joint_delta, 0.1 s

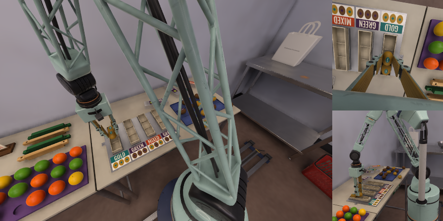R joints -29 23 129 1 28 29, 520 271 942, 0 1 -100, 1 100 1, 41. Torso joints 63. Base. Head -30 46. Camera 50 170 1493, 60 -35 -72, -50 -87 0

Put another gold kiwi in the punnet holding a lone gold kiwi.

R499505500498495502497
